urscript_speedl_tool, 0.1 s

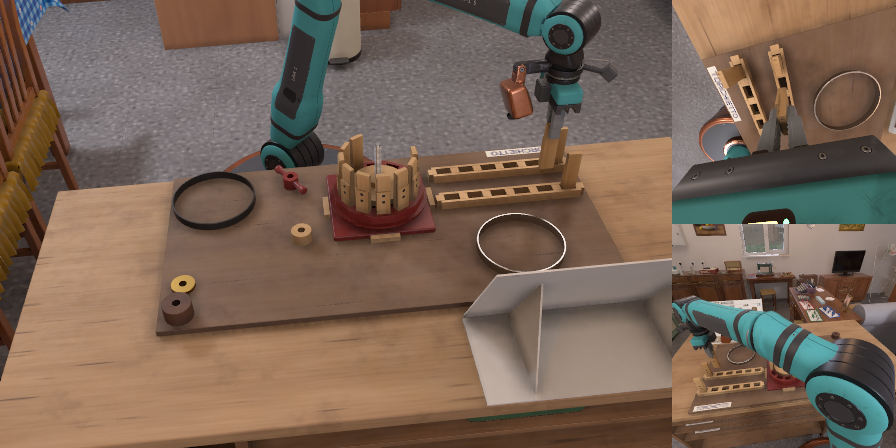R 396 865 1239, 0 100 0, 9 0 -100, 11. Camera 1049, -3 66 75, 100 4 0

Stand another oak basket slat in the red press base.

speedl(in_tool([-0.174, -0.046, -0.110, 0.00, 0.00, 0.00]), a=5)
rq_move(255)
